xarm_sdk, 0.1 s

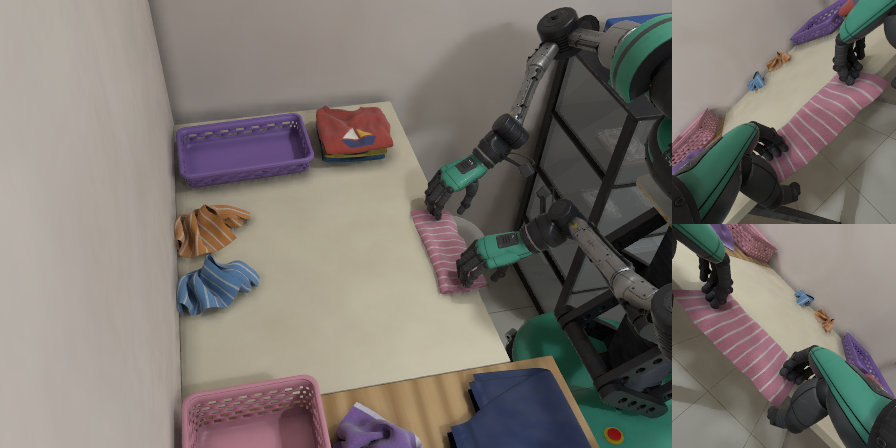R 455 -222 772, 16 2 -99, 97 20 16, 47, tips 15 16 124, 21 78 125, 4 78 125, -13 79 122, -28 81 109. L 455 -28 772, 15 -4 -99, -96 23 -16, 47, tips 15 -16 124, 21 -78 125, 4 -78 125, -13 -79 122, -28 -81 110. Base. Camera 926 780 1772, -15 -70 -69, -98 20 0
right.set_servo_cartesian([455.2, -221.7, 771.8, 170.8, 0.9, 101.6])
right.set_gripper_position(419)
right.move_thumb(15.1, 15.7, 124.4)
right.move_index(20.8, 78.1, 125.2)
right.move_middle(4.0, 77.8, 124.8)
right.move_ring(-12.6, 79.0, 121.9)
right.move_little(-27.6, 80.6, 109.3)
left.set_servo_cartesian([455.1, -27.6, 772.2, -170.8, -0.1, -103.7])
left.set_gripper_position(418)
left.move_thumb(15.0, -15.6, 124.1)
left.move_index(21.0, -78.0, 125.1)
left.move_middle(4.2, -77.7, 125.1)
left.move_ring(-12.7, -78.5, 121.7)
left.move_little(-27.8, -80.8, 109.6)
base.move(0.0, 0.0, 0.0)

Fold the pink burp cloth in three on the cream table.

right.set_servo_cartesian([454.8, -223.0, 766.8, 164.5, 0.9, 101.5])
right.set_gripper_position(444)
right.move_thumb(15.1, 14.2, 124.4)
right.move_index(20.8, 79.3, 125.2)
right.move_middle(3.9, 79.3, 125.1)
right.move_ring(-12.6, 79.3, 121.8)
right.move_little(-27.5, 81.3, 109.3)
left.set_servo_cartesian([453.8, -27.3, 768.1, -164.6, 0.2, -103.6])
left.set_gripper_position(436)
left.move_thumb(15.1, -15.2, 124.1)
left.move_index(21.0, -78.6, 125.1)
left.move_middle(4.2, -78.8, 125.3)
left.move_ring(-12.7, -79.0, 121.7)
left.move_little(-27.8, -81.3, 109.6)
